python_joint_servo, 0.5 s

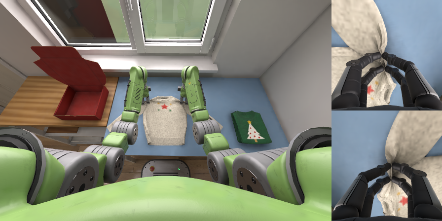R joints -8 12 32 59 134 129 -29, 562 -127 25, 0 0 -100, -99 15 0, 0, tips 19 3 144, 18 18 145, -18 18 145, -18 2 144. L joints -7 16 22 67 132 133 -33, 562 142 24, 0 -1 -100, 99 16 0, 0, tips 19 -4 144, 18 -18 145, -18 -14 146, -18 2 146. Torso joints 678. Base. Head 0 62. Camera 99 0 746, 47 0 -88, 0 -100 0
right.servo_j([-0.144, 0.212, 0.562, 1.022, 2.337, 2.251, -0.511])
right.gripper.move(0.000)
right.move_thumb(0.019, 0.003, 0.144)
right.move_index(0.018, 0.018, 0.145)
right.move_middle(-0.018, 0.018, 0.145)
right.move_ring(-0.018, 0.002, 0.144)
left.servo_j([-0.114, 0.277, 0.387, 1.171, 2.296, 2.313, -0.574])
left.gripper.move(0.000)
left.move_thumb(0.019, -0.004, 0.144)
left.move_index(0.018, -0.018, 0.145)
left.move_middle(-0.018, -0.014, 0.146)
left.move_ring(-0.018, 0.002, 0.146)
torso.move(0.678)
base.move(0.000, 0.000, 0.000)
head.move(0.000, 1.082)

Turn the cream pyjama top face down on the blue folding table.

right.servo_j([-0.139, 0.179, 0.770, 0.983, 2.164, 2.496, -0.761])
right.move_thumb(0.019, 0.026, 0.127)
right.move_index(0.018, -0.021, 0.122)
right.move_middle(-0.018, -0.021, 0.121)
right.move_ring(-0.018, 0.037, 0.115)
left.servo_j([-0.114, 0.240, 0.609, 1.125, 2.078, 2.596, -0.864])
left.move_thumb(0.018, -0.027, 0.126)
left.move_index(0.018, 0.018, 0.124)
left.move_middle(-0.018, 0.027, 0.119)
left.move_ring(-0.018, -0.037, 0.115)
